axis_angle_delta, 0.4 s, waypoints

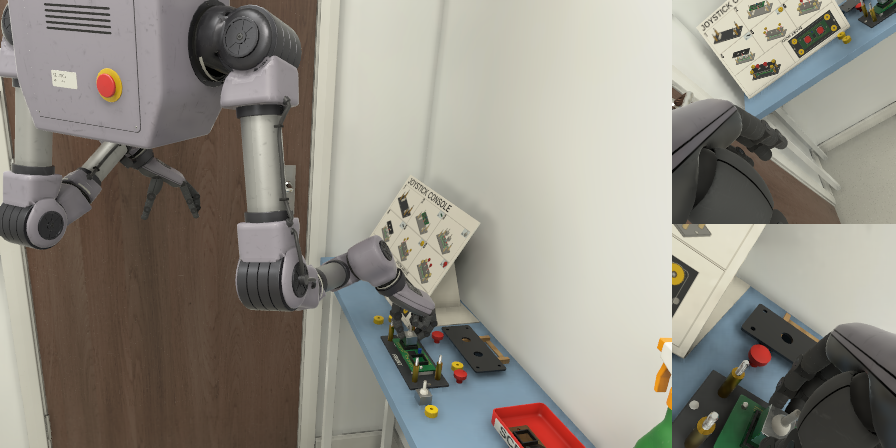R 355 -423 852, 5 0 -100, 58 -81 3, 21, tips 15 28 124, 22 63 126, 5 64 125, -12 42 56, -28 39 51. L 320 190 1018, 0 0 -100, -70 72 0, 96, tips 15 12 123, 26 -105 124, 5 -106 125, -16 -106 122, -40 -102 103. Base. Camera -721 -684 1484, 87 37 -34, 41 -91 6

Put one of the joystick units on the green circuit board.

right position: 0.0 0.0 -0.6; rotation: -0.31 -0.79 0.52 0.2; gripper: 0.6; thumb: 0.1 1.5 -0.4; index: -0.1 -0.9 -0.2; middle: 0.0 -0.6 -0.2; ring: 0.0 -0.1 0.0; little: 0.0 0.0 0.1
left position: 0.0 0.0 0.0
base: 0.0 0.0 0.0
